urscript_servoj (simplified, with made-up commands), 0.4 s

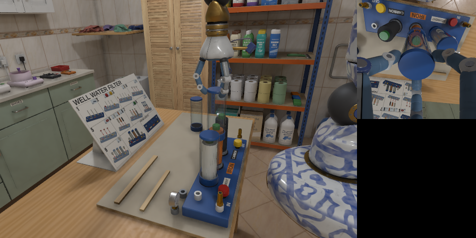R joints 1 -2 -1 112 1 71 -72, 398 -7 1112, -2 1 -100, 35 94 0, 50, tips 0 -34 146, 30 17 146, -27 16 146. Torso joints 541. Base. Camera 259 619 1308, 35 -84 -41, -93 -37 -4
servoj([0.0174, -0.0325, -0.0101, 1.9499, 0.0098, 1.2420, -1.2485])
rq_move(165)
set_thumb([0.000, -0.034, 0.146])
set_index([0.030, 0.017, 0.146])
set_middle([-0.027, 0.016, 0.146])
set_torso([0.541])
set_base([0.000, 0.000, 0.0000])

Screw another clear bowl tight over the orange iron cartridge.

servoj([0.0172, 0.0399, -0.0106, 2.1139, 0.0115, 1.0028, -1.2518])
rq_move(192)
set_thumb([0.000, -0.018, 0.140])
set_index([0.008, 0.004, 0.137])
set_middle([-0.007, 0.005, 0.137])
